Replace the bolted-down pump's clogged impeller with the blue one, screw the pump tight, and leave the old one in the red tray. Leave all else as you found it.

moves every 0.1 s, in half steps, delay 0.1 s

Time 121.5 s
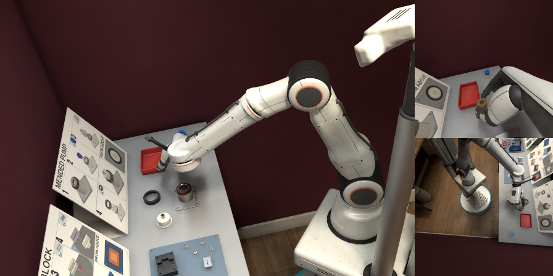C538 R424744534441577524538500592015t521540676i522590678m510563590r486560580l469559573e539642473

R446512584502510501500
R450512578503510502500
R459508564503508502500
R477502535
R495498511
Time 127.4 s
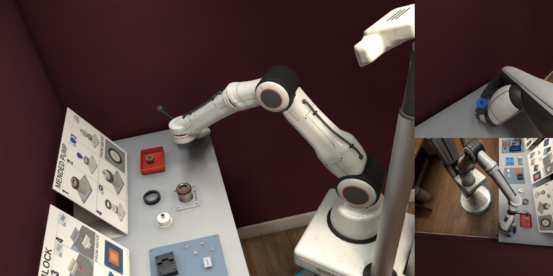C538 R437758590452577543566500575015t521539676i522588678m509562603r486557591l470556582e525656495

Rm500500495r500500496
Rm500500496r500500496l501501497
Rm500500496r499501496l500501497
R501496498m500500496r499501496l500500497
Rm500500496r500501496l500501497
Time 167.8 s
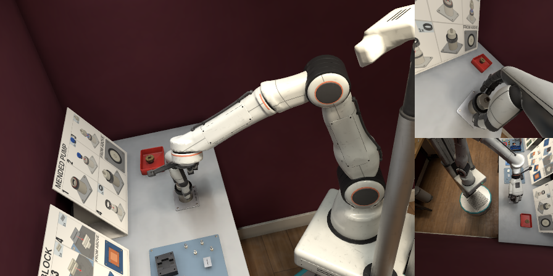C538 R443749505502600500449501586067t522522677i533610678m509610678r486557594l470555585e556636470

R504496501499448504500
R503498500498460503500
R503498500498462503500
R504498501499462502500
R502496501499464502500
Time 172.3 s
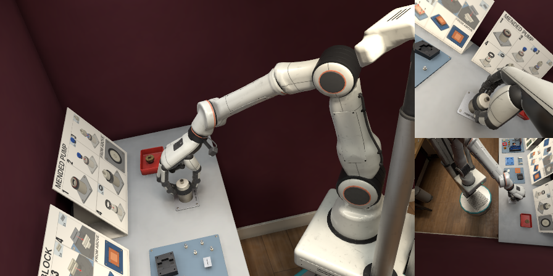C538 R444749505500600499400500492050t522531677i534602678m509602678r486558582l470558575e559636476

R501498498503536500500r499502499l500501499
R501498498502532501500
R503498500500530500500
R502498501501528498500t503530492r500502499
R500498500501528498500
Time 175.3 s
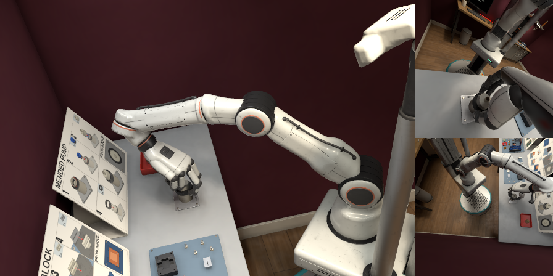C538 R444749505501600501590500455050t522531676i534601678m508602678r486561579l469559572e510668487

hold
Rt502517497i499492499m500492498
R503498502499498502500t500502500i500499500m500499500
Rt500499500i500501500m500501500
R502498501497496500500t500499500i500501500m500501500
R502498501497488500500t500499500i500502500m500502500
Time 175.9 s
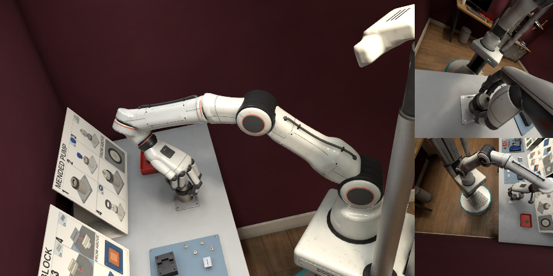C538 R444749505500600501589500455053t522528677i534602678m508603678r486561579l469559572e510668487

R503498500500474500500t500498500i500502500m500502500
R503498500500444500500t500494500i500508500m501507500r500499502l500499502
R501500498500414500500i500507500m501507500r500500505l500499505
R500498497500402500500i500504500m501504500r500498506l500498505
R501496496500400500500t500499500r500495506l502496505
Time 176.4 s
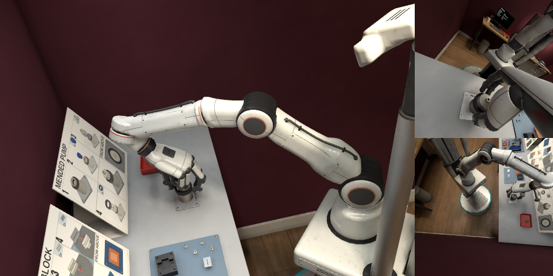C538 R444750506500600500600500495066t522523677i534610678m509610678r486561582l469558575e510666482

R502496497503398500500r500496506l501497505
R503496500503400500500r500498505l501498504
R503496500502400501500
R503498500502400501500r500500503l501500502
R502496497502400501500r500501502
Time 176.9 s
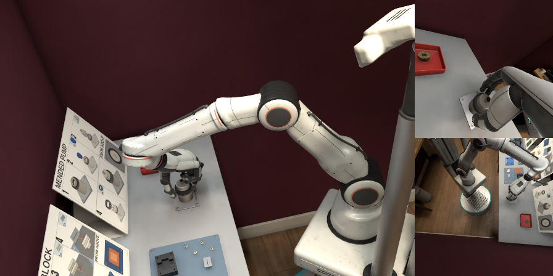C538 R443749506500600499562500578068t522522677i534611678m509611678r486556591l470554582e524651471

R502496497500400500500r500501502l500501502
R505496496500402500500
R507498497500402503500
R504498498500402503500
R506498499500408503500
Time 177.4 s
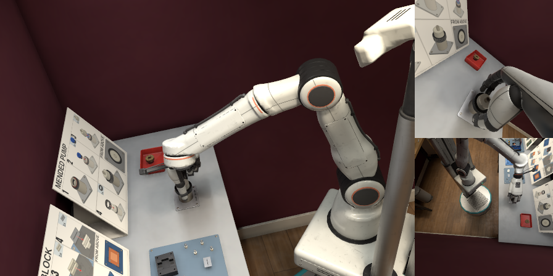C538 R443749505501600500473501596068t522522677i534610678m509611678r486557593l470555585e549638469

R506496499500426503500
R504496501498450503500
R503498500498460503500
R503498500499464502500
R503498502499464502500
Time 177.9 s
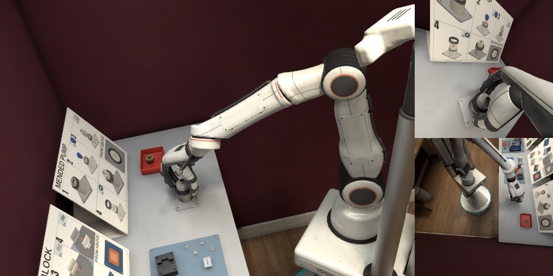C538 R444749504501600501419500558068t522522677i534610678m509611678r486557593l470555585e562635470

R503498502497466500500
R503498502499470502500
R502498501499470502500
R502498501499472502500
R502498501499472502500
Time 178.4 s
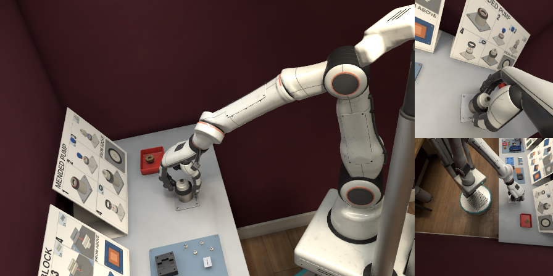C538 R444749505501600501406501534068t522522677i534610678m509611678r486557593l470555585e563635472

R503498502497472500500
R502498501497472500500
R502498501497468500500
R503500500500462500500
R502500501500460500500
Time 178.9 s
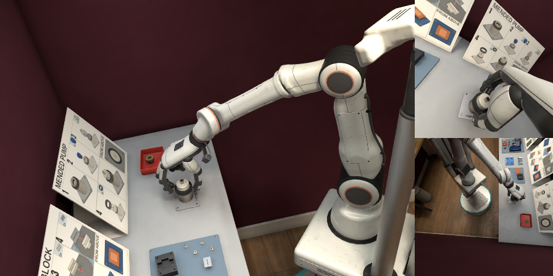C538 R444749505501600500400501503068t522522677i534610678m509611678r486557593l470555585e560635475

R502498501499460502500
R502498501497458500500
R503498502498448499500
R503500502498432499500
R503500502498422499500
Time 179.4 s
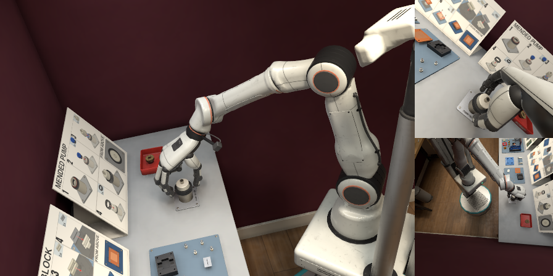C538 R444749505500600501406500465068t522522677i534610678m509611678r486557593l470555585e555637479

R503500502498412499500
R503502502498404499500
R503502502500400497500
R503502502498412496500
R504500501499450494500
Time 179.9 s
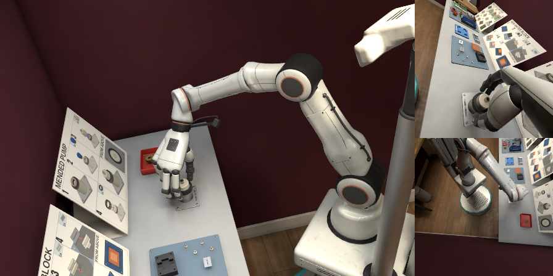C538 R444749505498600501464500407068t522522677i534610678m509611678r486557594l470555585e536647491

R504500501
hold
R502500501
Rt500504500i500496500m500496500
Rt500505500i500494500m500494500
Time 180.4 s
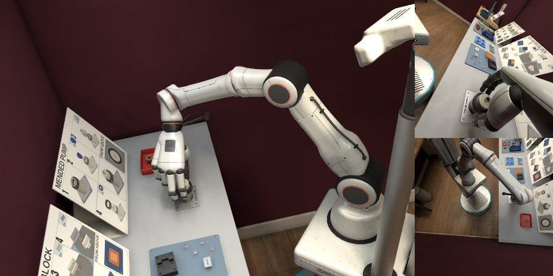C538 R444749505500600500485500401067t522522677i534610678m509611678r486557594l470555585e530652493

Rt500505500i500494500
Rt500504500i500494500m500494500
R503498500500502500500t500504500i500494500m500494500
Rt500504500i499499500m500499500
R503500502500514500500t500507499i499496499m500497499r500500499l501500499
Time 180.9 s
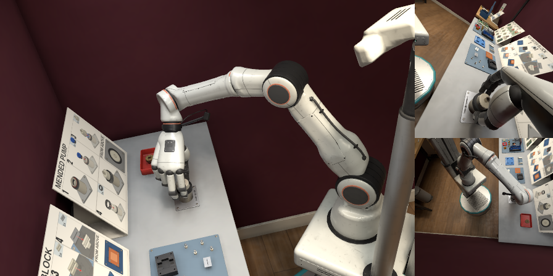C538 R444749505501600500484500401054t522528677i534603678m509603679r486557594l470555585e530651493

R503500502499550502500t501519496i499491498m500491497r500500496l501501497
R503498500500586503500t502529493i498485496m499485495l501501496
R503498500502600501500t502529493i498484496r500500496l501501496
R503496500500598503500t503530492i498483496m499484495r500500496l501501496
R503496500500590503500t503530493r500500496
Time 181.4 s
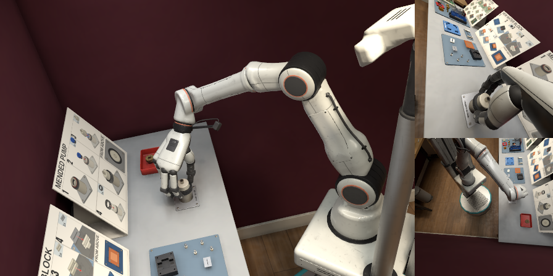C538 R444750505502600500436501423051t521530676i534601678m508602678r486557589l470556580e542643487

R503496500502582504500i498484497r499501496l500501497
R503496500503568502500r499501496l500501497
R503496500503550502500
R502496501503540502500r500501496l500501497
R503498500502538501500
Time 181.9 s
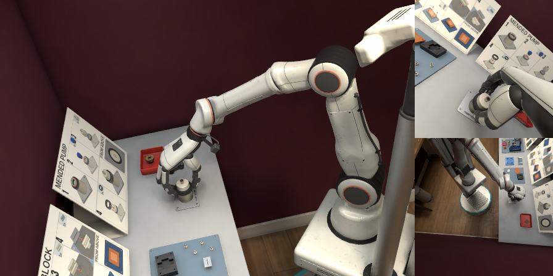C538 R444750505501600499401501486050t522530677i534601678m508602678r486558583l470558575e558636476

R503498500502538501500
R503498500502536501500r499502499l500501499
R503498500502532501500
R502498501503530500500
R502498501501528498500
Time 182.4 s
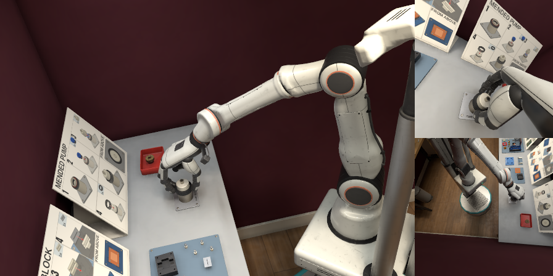C538 R444750505500600499401500517050t522530677i534602678m508602678r485560580l469560573e562635473

R502498501500528500500t501530492r500501499
R503498500502530501500
R503498500502530501500
R502498501500530500500
R502498501501534498500
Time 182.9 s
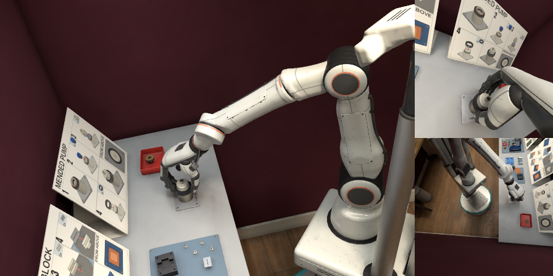C538 R444750505500600499410500543050t521530676i534601678m508602678r486561579l469560572e563635471

R502498501501540498500
R502498501500542500500
R502496501500544500500
R502496501503552500500
R502498501501572498500
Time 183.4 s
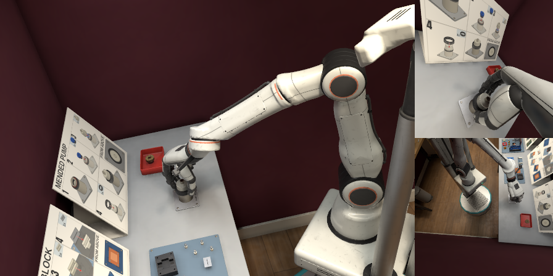C538 R444750505500600499435501576050t521530676i534601678m508602678r486561579l469560572e558635470

R502498501500588500500
R502498501501596498500
R502498501500598497500
R502498501500598497500
R503498502500598497500
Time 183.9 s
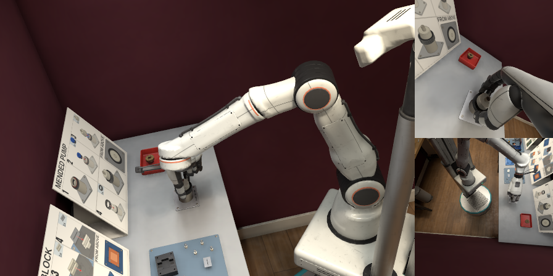C538 R443750505499600500505500600050t521530676i534601678m508602678r486561579l469560572e541641468

R503498502498600499500
R503498502498602499500
R503498502497602498500
R503498502496600499500
R504498501497600500500
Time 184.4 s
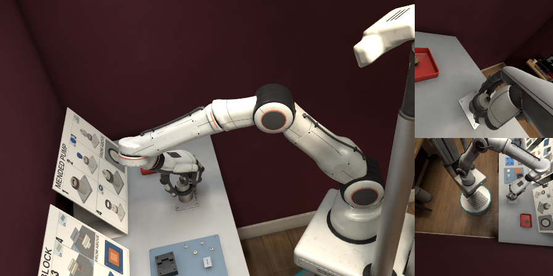C538 R443750506500600502589500545050t519530676i534600678m509602678r486561579l469560572e515660475

R504498498497602500500t509530493m500484495
R505498496494602501500
R504498498494592501500
R501498498497556500500
R501498496t510530493m498483495
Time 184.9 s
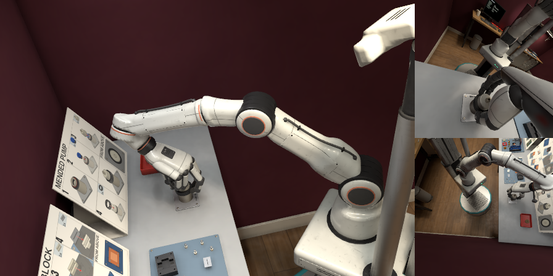C538 R444750506501600501592500460049t516530676i535599678m510603678r486561579l469560572e509669487

Rt513530493
R501498496496502502500
Rt514530493
Rt510522496i497490498m499488497
Rt503506499i499497499m500497499
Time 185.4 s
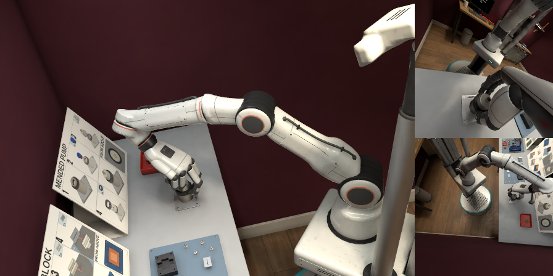C538 R444750506501600500591500458049t516530676i535599678m509603678r486561579l469560572e509669487

Rt499500500i500501500m500501500
Rt499499500i500501500m500502500
Rt499499500i500501500m500502500
Rt499498500i500501500m500502500
R503496502500498500500t501494500i499507500m500506500r500499502l500499502
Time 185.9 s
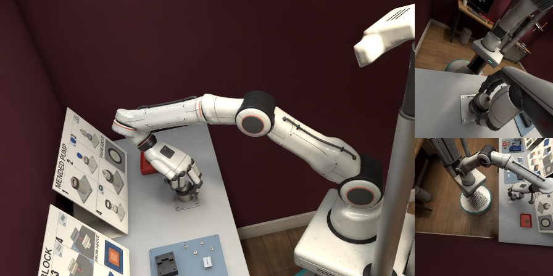C538 R444750505500600500590500457055t516528676i536602678m509605678r486561579l469560572e509669487

R503484502502488501500t503490500i499514500m500510500r500499505l501497504
R503472500502478501500t504486500i498517499m500514499r500498505l501497508
R504460498500470500500t504485500i499516499m500516499r500498509l501499504
R504458501500466500500t502484500i499515500m500516500l500500502
R504456501500464500500t501488500i500511500r500499506l500500502
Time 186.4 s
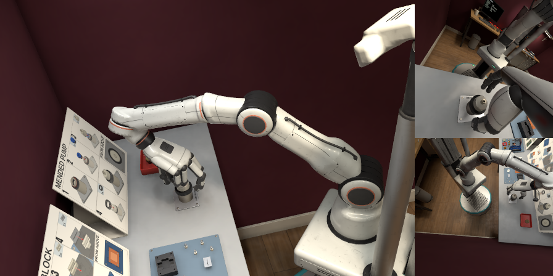C538 R444743505500600500596500473093t520510676i534623678m509624678r486557588l469557579e510667485

R506454499500464500500
R508456499501466498500t501498500r500500503l501500502
R510456500501466498500l501500502
R511458498501464498500l501500502
R514458498501464498500
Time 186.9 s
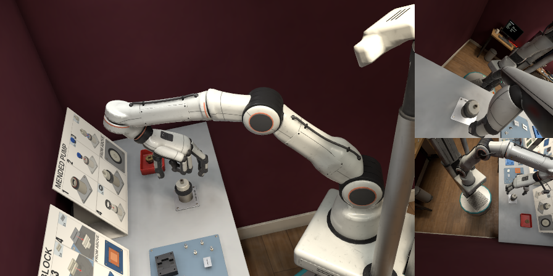C538 R445731505500600500600500507110t521501676i534632678m509632678r486557594l469557582e513662480

R516458494500466500500l500499502
R521460495502466501500
R526464494503466500500
R527470492501468498500
R518482495500482500500l501500500
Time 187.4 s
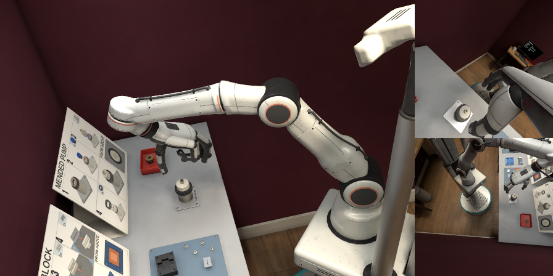C538 R450721504500600500592500539110t521501676i534632678m509632678r486557594l469556584e523652474

hold
hold
hold
hold
hold
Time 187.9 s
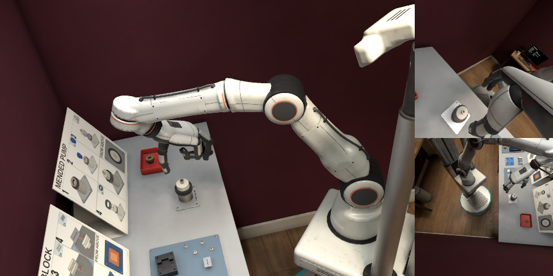C538 R451720503500600500590500544110t521501676i534632678m509632678r486557594l470556584e526650473

hold
hold
hold
hold
hold
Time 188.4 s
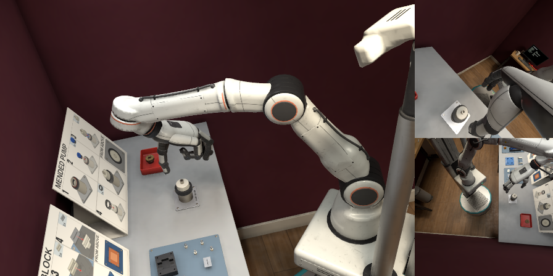C538 R451720503500600500590500544110t521501676i534632678m509632678r486557594l470556584e526650473

done
